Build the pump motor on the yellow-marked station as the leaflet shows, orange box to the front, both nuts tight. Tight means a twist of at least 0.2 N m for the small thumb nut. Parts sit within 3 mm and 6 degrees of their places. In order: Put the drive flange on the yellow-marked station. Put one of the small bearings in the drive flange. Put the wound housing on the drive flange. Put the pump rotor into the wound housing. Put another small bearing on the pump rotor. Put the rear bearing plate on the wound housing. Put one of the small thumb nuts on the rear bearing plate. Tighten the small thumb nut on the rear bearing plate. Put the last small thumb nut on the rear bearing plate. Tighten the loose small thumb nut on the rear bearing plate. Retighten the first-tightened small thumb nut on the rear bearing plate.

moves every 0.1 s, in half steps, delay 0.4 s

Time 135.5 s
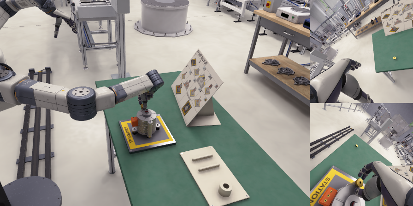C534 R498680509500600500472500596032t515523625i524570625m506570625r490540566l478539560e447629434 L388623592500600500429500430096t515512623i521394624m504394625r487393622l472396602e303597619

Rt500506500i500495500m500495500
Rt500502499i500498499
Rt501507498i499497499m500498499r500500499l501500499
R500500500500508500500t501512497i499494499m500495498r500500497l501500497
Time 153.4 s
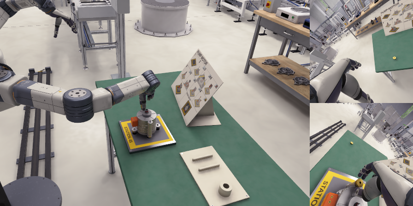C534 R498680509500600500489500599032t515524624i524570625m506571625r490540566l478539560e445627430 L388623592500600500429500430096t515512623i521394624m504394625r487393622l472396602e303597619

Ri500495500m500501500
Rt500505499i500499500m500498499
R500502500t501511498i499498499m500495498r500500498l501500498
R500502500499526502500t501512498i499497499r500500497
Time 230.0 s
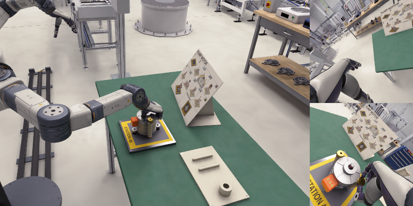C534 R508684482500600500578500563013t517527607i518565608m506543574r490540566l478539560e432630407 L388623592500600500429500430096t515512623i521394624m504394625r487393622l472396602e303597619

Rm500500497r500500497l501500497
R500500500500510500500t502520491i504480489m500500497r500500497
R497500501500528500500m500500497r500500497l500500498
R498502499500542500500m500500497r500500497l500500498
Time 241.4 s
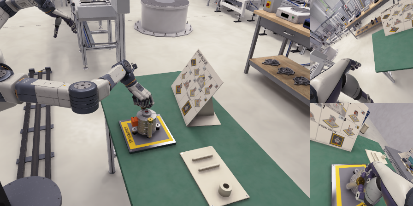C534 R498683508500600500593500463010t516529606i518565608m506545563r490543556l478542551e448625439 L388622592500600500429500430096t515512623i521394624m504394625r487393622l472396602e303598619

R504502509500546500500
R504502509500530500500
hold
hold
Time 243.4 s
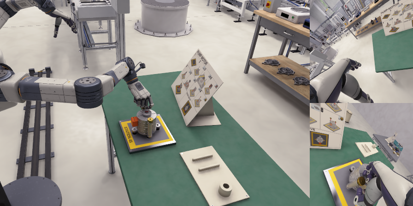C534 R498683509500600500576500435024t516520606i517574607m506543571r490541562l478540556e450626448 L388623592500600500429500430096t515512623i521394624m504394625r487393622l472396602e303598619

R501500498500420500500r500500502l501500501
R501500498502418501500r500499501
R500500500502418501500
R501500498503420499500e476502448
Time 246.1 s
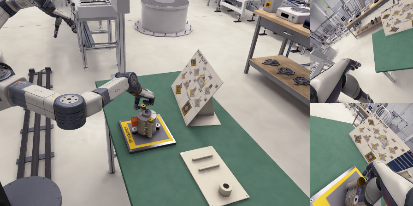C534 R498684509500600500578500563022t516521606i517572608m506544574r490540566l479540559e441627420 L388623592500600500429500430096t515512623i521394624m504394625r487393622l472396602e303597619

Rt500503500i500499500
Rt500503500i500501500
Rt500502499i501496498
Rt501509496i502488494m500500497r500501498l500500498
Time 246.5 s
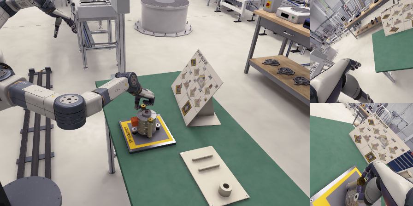C534 R498684509500600500578500563014t517526606i517566608m506544574r490540566l479540559e441627420 L388623592500600500429500430096t515512623i521394624m504394625r487393622l472396602e303597619

Rt502516492i504481490r500500497
Rt502518492i504481489m500500497r500500497l500500497
R498500499500510500500t502519491i504480489m500500497r500500497
R498500499500526500500m500500497r500500497l501501498
R498500499500540500500m500500497r500500497l501501498
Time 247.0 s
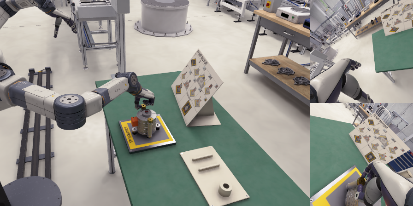C534 R499684509500600500578500563011t517528606i518564608m506544573r490541565l479540558e441627420 L388623592500600500429500430096t515512623i521394624m504394625r487393622l472396602e303597619

R498502499500546500500m500500497r500500497l500501498
R498502499500548500500
R499502497498548499500t507519491i503479488m500500497r500501497l500500498
R499502497500548500500
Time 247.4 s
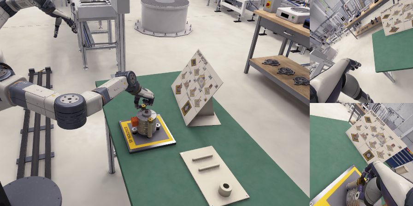C534 R498684509500600500584500554010t516529606i519564608m506544569r490540561l479540555e441627421 L388623592500600500429500430096t515512623i521394624m504394625r487393622l472396602e303597619

R498502499500548500500m500501497l500501498e513490530
R497502501499548502500
R496502503497546501500t508519490r499501499
R495502504500536500500
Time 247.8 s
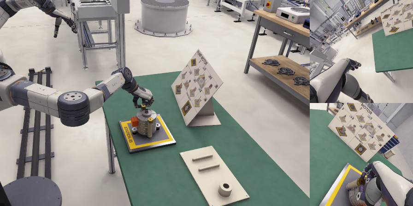C534 R498684509500600500597500525010t513529606i518564608m506544565r490541558l479541553e443627424 L388623592500600500429500430096t515512623i521394624m504394625r487393622l472396602e303597619

R497502505500520500500
hold
hold
Rt508514494i503485492r500501500
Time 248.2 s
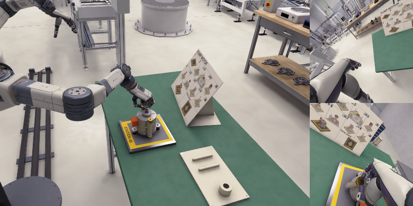C534 R498683508500600500600500493010t512529606i518563608m506545563r490542556l478542551e445626430 L388623591500600500429500430096t515512623i521394624m504394625r487393622l472396602e303597619

Rt503505498i501494498
Rt500499500i500501500r500499500
Rt500496501i500503500r500499500
Rt499494501i499505500
Rt502491499i499510499m500499505r500500503l501498502
Rt503494499i499509499m500498507r500499503l500499503
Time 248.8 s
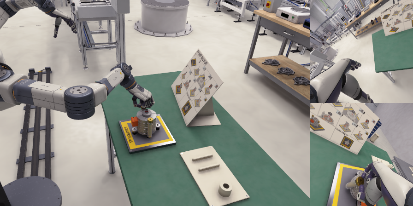C534 R498683508500600500599500487009t512530607i518563608m506545563r490542556l478542551e446626432 L388622591500600500429500430096t515512623i521394624m504394625r487393622l472396602e303597619

Rt504497499i500504499m500499507r500499507l500498506
Rm500500506
Ri500499500r500500504l500500503
Rr500500502l501500502
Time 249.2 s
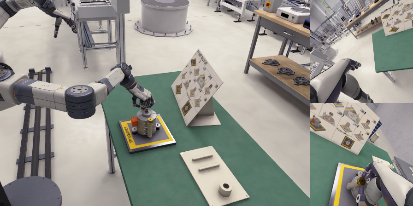C534 R498684509500600500599500488019t512523607i517570608m506544564r490541557l478541552e446626433 L388623592500600500429500430096t515512623i521394624m504394625r487393622l472396602e303597619

Rm500500501r500500502
hold
Rm500500501r500500501l500500501
R500490500t499494502i499506502
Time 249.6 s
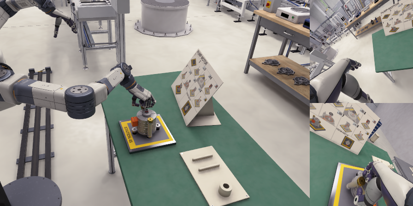C534 R498684509500600500599500488023t516520606i517574607m506543573r490540564l478540558e446626433 L388623592500600500429500430096t515512623i521394624m504394625r487393622l472396602e303597619

R500474500
R498454499
R495436497i500501500
R475430488
R445436472
R417448456e474492444
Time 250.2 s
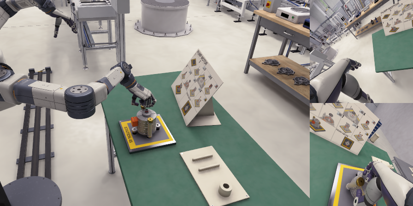C534 R498682509500600500599500488030t516516608i516578609m506543574r490540566l479539559e446625432 L388623592500600500429500430096t515512623i521394624m504394625r487393622l472396602e303597619

R404460447e469500437
R399468444e466506438
R401474447
R412478453
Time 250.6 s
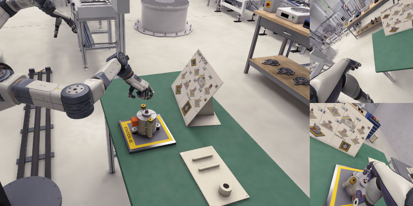C534 R493669506500600500599500488032t515514608i516579609m506543574r490540566l479539559e444623428 L388623592500600500429500430096t515512623i521394624m504394625r487393622l472396602e303597619

R426482461
R448488474
R476494486
hold
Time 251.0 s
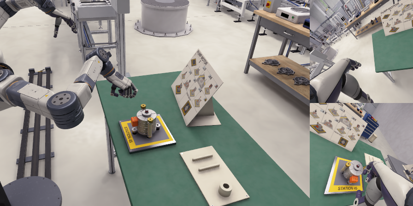C534 R474662495501600500599499488032t515514608i516579609m506543574r490540566l479539559e438624416 L388622592500600500429500430096t515512623i521394624m504394625r487393622l472396602e303597619

hold
hold
hold
hold
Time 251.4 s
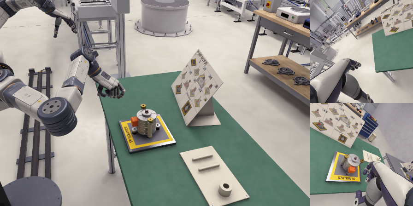C534 R463659490501600500599500488032t515514608i516579609m506543574r490540566l479539559e434626410 L388623592500600500429500430096t515512623i521394624m504394625r487393622l472396602e303597619

hold
hold
hold
hold
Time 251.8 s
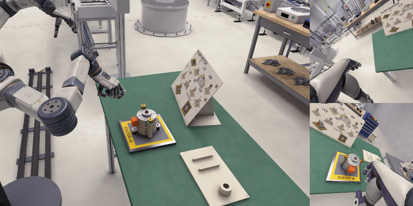C534 R463659490500600500599500488032t515514608i516579609m506543574r490540566l479539559e434626410 L388623592500600500429500430096t515512623i521394624m504394625r487393622l472396602e303597619

hold
hold
hold
hold
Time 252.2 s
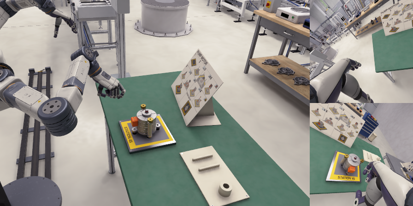C534 R463659490500600500599500488032t515514608i516579609m506543574r490540566l479539559e434625410 L388623592500600500429500430096t515512623i521394624m504394625r487393622l472396602e303597619

hold
hold
hold
hold
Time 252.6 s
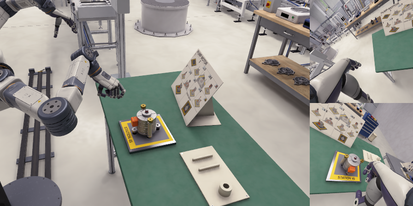C534 R463659490500600500599500488032t515514608i516579609m506543574r490540566l479539559e434625410 L388623592500600500429500430096t515512623i521394624m504394625r487393622l472396602e303597619

done
